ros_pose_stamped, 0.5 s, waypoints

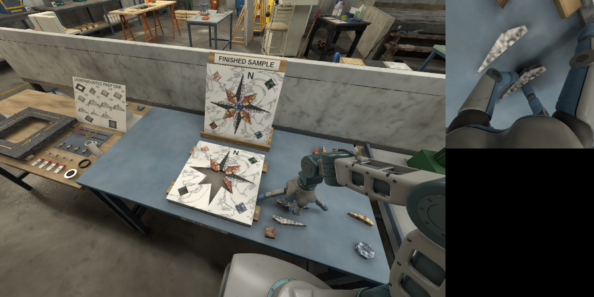R 397 13 25, 0 0 -100, 99 12 0, 15, tips 0 -16 158, 124 0 138, 0 18 158, -124 0 138. Base. Camera 16 187 692, 65 21 -73, 30 -95 0
pose: {position: {x: 0.3970, y: 0.0129, z: 0.0252}, orientation: {x: -0.662, y: -0.749, z: -0.001, w: 0.002}}
gripper: {position: 0.0147}
thumb: {thumb_x: 0.0000, thumb_y: -0.0157, thumb_z: 0.1578}
index: {index_x: 0.1237, index_y: 0.0000, index_z: 0.1380}
middle: {middle_x: 0.0000, middle_y: 0.0180, middle_z: 0.1578}
ring: {ring_x: -0.1238, ring_y: 0.0000, ring_z: 0.1384}
base: {forward: 0.0000, left: 0.0000, turn_left: 0.000}

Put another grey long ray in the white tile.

pose: {position: {x: 0.3970, y: 0.0127, z: 0.0296}, orientation: {x: -0.662, y: -0.749, z: -0.001, w: 0.002}}
gripper: {position: 0.0000}
thumb: {thumb_x: 0.0000, thumb_y: -0.0052, thumb_z: 0.1523}
index: {index_x: 0.1167, index_y: 0.0000, index_z: 0.1435}
middle: {middle_x: 0.0000, middle_y: 0.0020, middle_z: 0.1491}
ring: {ring_x: -0.1160, ring_y: 0.0000, ring_z: 0.1444}
base: {forward: 0.0002, left: 0.0000, turn_left: 0.000}
